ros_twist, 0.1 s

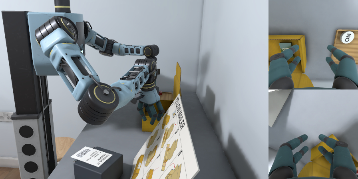R 405 -121 112, 15 10 -98, -57 82 0, 28, tips 19 -22 131, 19 22 131, -19 22 131, -19 -22 131. L 456 260 118, 1 0 -100, 18 98 0, 73, tips 19 44 131, 19 -45 131, -19 -44 131, -19 44 131. Base. Camera 265 -1012 501, 7 96 -28, 100 -7 0

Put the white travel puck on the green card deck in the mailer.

right_twist: {linear: {x: 0.000, y: 0.000, z: 0.000}, angular: {x: 0.00, y: 0.00, z: 0.00}}
right_gripper: {position: 0.028}
right_thumb: {thumb_x: 0.000, thumb_y: 0.000, thumb_z: 0.000}
right_index: {index_x: 0.000, index_y: 0.000, index_z: 0.000}
right_middle: {middle_x: 0.000, middle_y: 0.000, middle_z: 0.000}
right_ring: {ring_x: 0.000, ring_y: 0.000, ring_z: 0.000}
left_twist: {linear: {x: -0.044, y: 0.283, z: 0.001}, angular: {x: 0.00, y: 0.00, z: 0.00}}
left_gripper: {position: 0.073}
left_thumb: {thumb_x: 0.000, thumb_y: 0.000, thumb_z: 0.000}
left_index: {index_x: 0.000, index_y: 0.000, index_z: 0.000}
left_middle: {middle_x: 0.000, middle_y: 0.000, middle_z: 0.000}
left_ring: {ring_x: 0.000, ring_y: 0.000, ring_z: 0.000}
cmd_vel: {linear: {x: 0.000, y: 0.000}, angular: {z: 0.00}}
